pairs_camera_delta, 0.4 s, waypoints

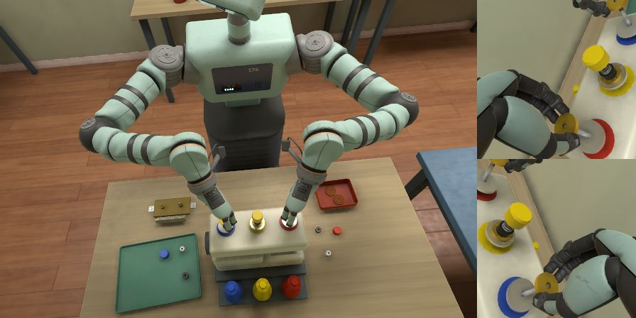R -37 147 670, 2 56 83, 56 68 -47, 21, tips 13 22 105, 20 55 105, 6 56 105. L 131 131 669, 6 55 84, 44 -77 47, 21, tips 13 -23 104, 20 -56 105, 5 -57 105. Base. Camera 903, -6 -55 -83

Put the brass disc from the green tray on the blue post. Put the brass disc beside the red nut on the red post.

R: position x=+1 y=+9 z=+14 grip=-15 thumb thumb_x=+1 thumb_y=+11 thumb_z=-3 index index_x=-1 index_y=-4 index_z=-1 middle middle_x=-1 middle_y=-5 middle_z=-2 | L: position x=+1 y=+10 z=+15 grip=-15 thumb thumb_x=+0 thumb_y=-10 thumb_z=-3 index index_x=-1 index_y=+5 index_z=-1 middle middle_x=+0 middle_y=+5 middle_z=-1 | base forward=+0 left=+0 turn_left=+0.0
